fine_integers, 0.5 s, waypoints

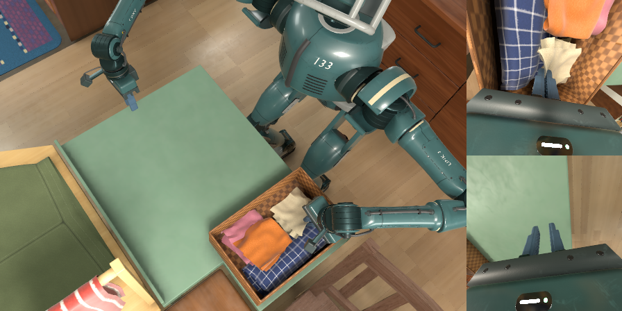R 518 -256 81, 0 25 -97, -1 -97 -25, 20. L 323 314 55, 0 -32 -95, 1 -95 32, 2. Base. Camera 734 437 1212, -28 -31 -91, -79 61 4
51815,-25553,8053,-28844,69,49,1985,32309,31390,5508,28161,101,-60,235,0,0,0

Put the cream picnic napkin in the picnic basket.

51791,-25565,8079,-28844,69,49,1985,32319,31589,5408,28167,242,-168,58,-2,-1,0
